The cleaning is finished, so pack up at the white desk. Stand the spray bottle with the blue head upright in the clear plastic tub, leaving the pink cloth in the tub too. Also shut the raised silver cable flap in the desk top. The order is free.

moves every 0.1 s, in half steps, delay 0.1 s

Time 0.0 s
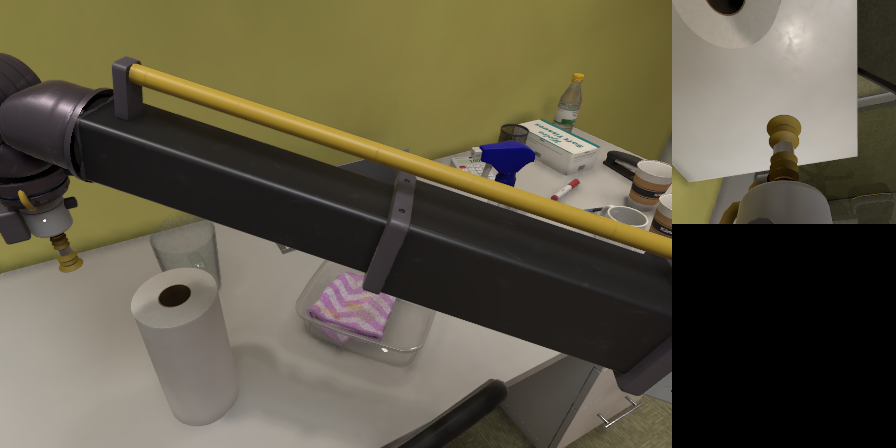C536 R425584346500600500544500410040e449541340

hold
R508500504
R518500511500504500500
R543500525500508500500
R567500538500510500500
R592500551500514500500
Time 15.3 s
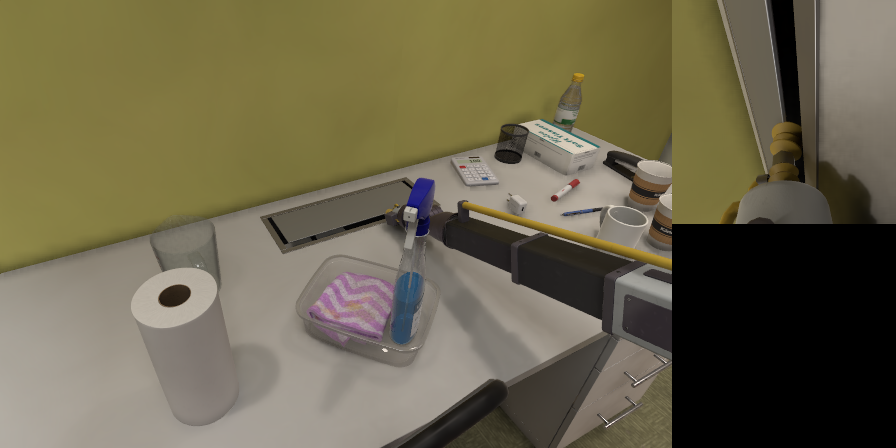C536 R539679508460543581530590467040e569650448

R496502506496500498500
R498502506496500498500
R498502506496500496500
R498502506
R498502506498498498500
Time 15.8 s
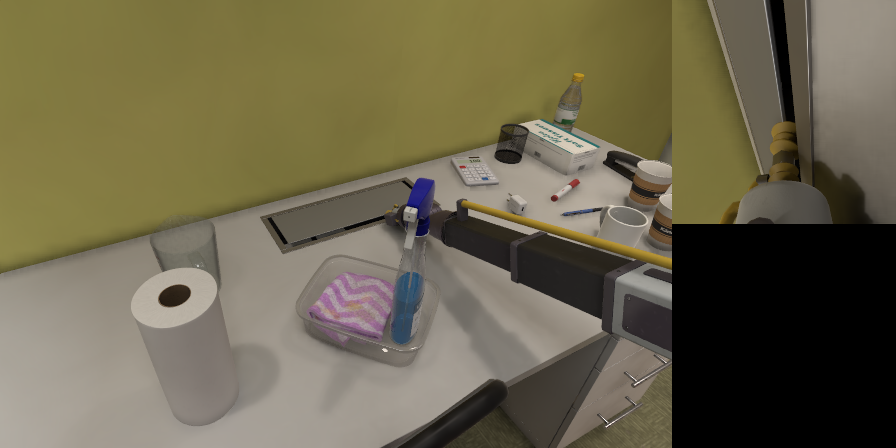C536 R539679508461547579532588464040e568649448

R498502506498498500500
hold
hold
R502500496486500492500
R506496488474500487500
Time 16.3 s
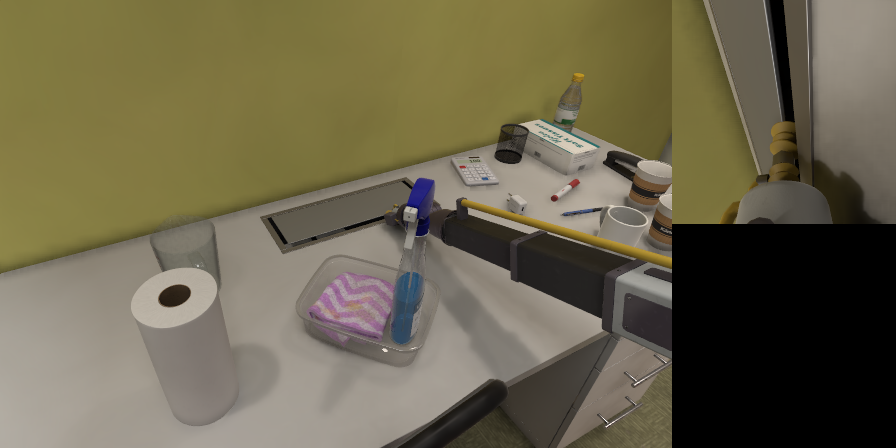C536 R539680508461548578532587463040e568648449

R506486490474500487500
R504474496482500491500
R506450490480500491500
R511432476474500487500
R517422465470500485500
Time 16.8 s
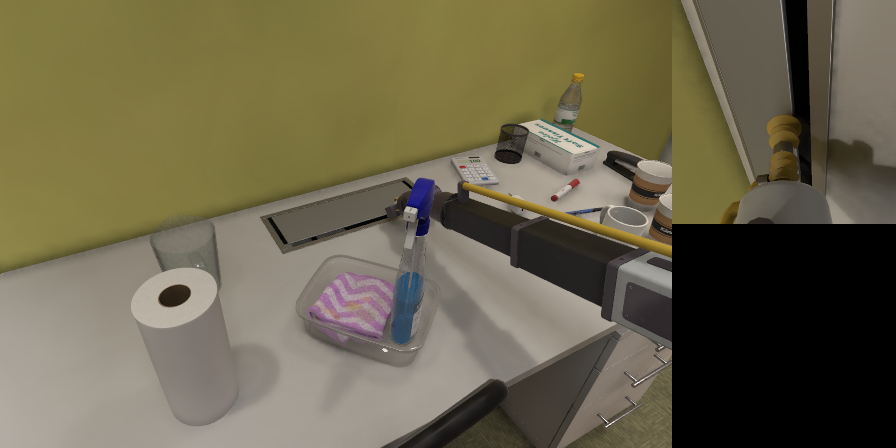C536 R540672505467567566540573445040e567631451

R519428461472500485500
R515446470478500489500
R509466478486500492500
R504486490
hold
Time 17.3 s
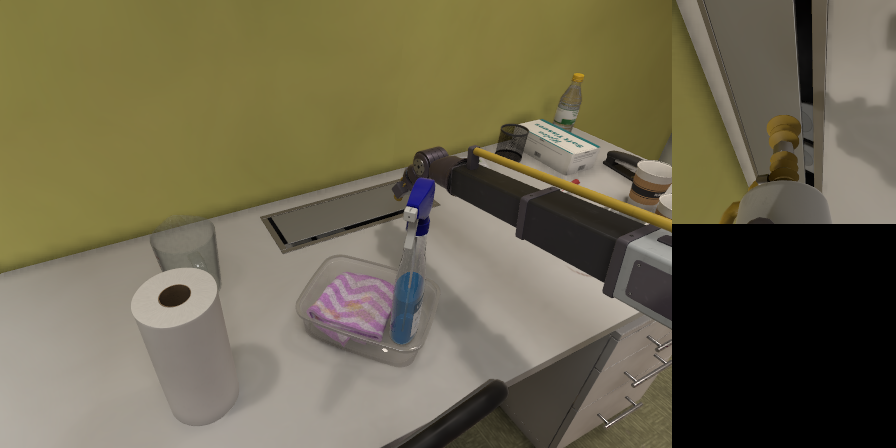C536 R544659497475582552547557433040e567616450

hold
hold
hold
hold
hold
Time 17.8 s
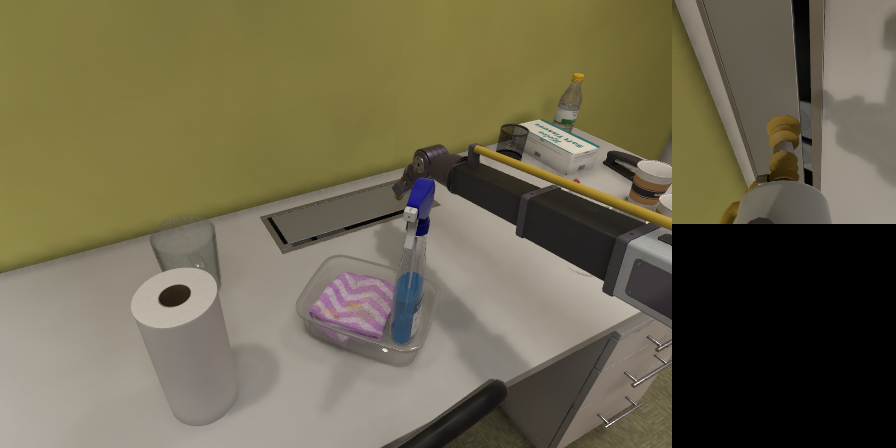C536 R544659497475582552547557433040e567616450

hold
hold
hold
hold
hold
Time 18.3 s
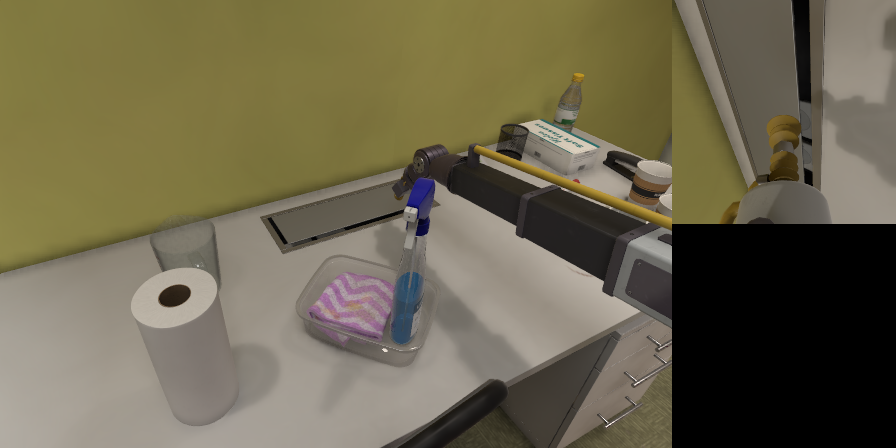C536 R544659497475582552547557433040e567616450

done
